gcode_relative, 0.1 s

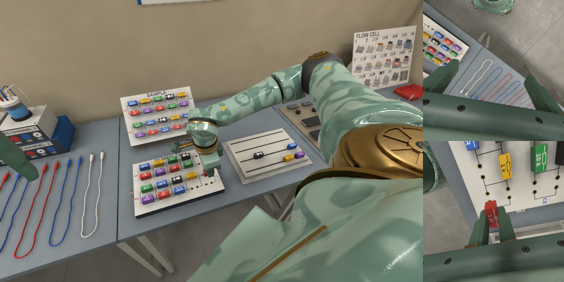R 351 -293 91, -4 -7 -100, 90 -43 0, 16. L 340 76 414, 0 0 -100, 0 100 0, 110. Base. Head -44 46. Camera 94 -56 596, 50 -48 -72, -69 -72 0

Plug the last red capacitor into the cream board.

T1 G91 G1 X5.2 Y15.7 Z-5.8 A0.0 B0.0 C0.0 S0.0
